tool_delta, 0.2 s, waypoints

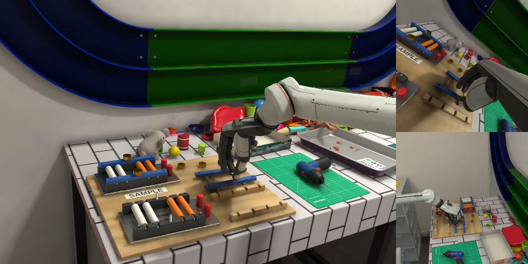R 129 475 925, -2 100 5, -45 -6 89, 20, tips 21 46 177, 34 87 178, 9 87 178, -14 57 93, -31 55 85. Camera 539, 2 37 93, 100 -7 0

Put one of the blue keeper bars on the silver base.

R500499501500500500499t500500500i500500500m500500500r499501500l500500500
